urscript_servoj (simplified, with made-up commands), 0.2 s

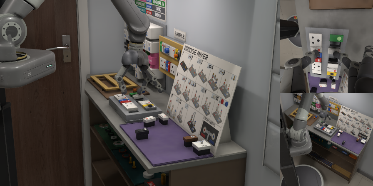R joints -54 39 -5 107 -5 47 -9, 382 384 82, -8 -6 -99, 75 65 -10, 46, tips 0 -36 175, 30 119 162, 0 32 177, -30 117 163. Torso joints 854. Base. Camera 1068 -1284 633, -35 89 -30, 93 36 0
servoj([-0.9401, 0.6759, -0.0950, 1.8636, -0.0952, 0.8228, -0.1562])
rq_move(179)
set_thumb([0.000, -0.036, 0.175])
set_index([0.030, 0.119, 0.162])
set_middle([0.000, 0.032, 0.177])
set_ring([-0.030, 0.117, 0.163])
set_torso([0.854])
set_base([0.000, 0.000, 0.0000])

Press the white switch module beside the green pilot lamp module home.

servoj([-0.9330, 0.7268, -0.0875, 1.8456, -0.0825, 0.7921, -0.1515])
rq_move(174)
set_thumb([0.000, -0.037, 0.175])
set_index([0.030, 0.124, 0.157])
set_middle([0.000, 0.034, 0.178])
set_ring([-0.030, 0.124, 0.158])
set_base([0.000, 0.000, 0.0002])
